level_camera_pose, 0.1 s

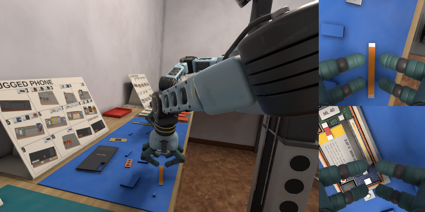R 6 281 773, -16 96 -22, -81 0 59, 8, tips 19 -12 108, 19 12 107, -19 12 107, -19 -12 107. L 26 296 511, 0 95 30, 100 0 -2, 15, tips 19 15 109, 19 -15 109, -19 -16 109, -19 16 109. Base. Camera 326, 1 21 98, 100 -6 0
R502570443484596478419500559008t500500500i500500500m500500500r500500500 L507574378500595530600500498015t500500500i500500500m500500500r500500500 B500500500

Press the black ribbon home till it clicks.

R501574429492596472404500528013t500498502i500503502m500503502r500497502 Lr500499499
